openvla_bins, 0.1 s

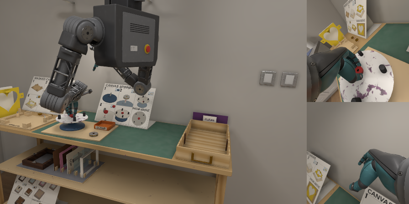R -427 -259 1628, -50 75 43, 7 -46 88, 48, tips 15 3 124, 15 90 125, 6 44 74, -10 40 66. L -531 81 1437, -4 97 25, 83 17 -54, 23, tips 15 -30 123, 23 -66 125, 6 -69 125, -10 -43 56. Base. Camera 533, 5 -97 -23

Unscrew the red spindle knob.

128 128 128 128 128 128 128 128 128 128 128 128 128 128 128 128 128 128 128 128 128 128 130 88 118 22 128 128 128 128 128 128 128 128 128 128 128 128 128 128 128
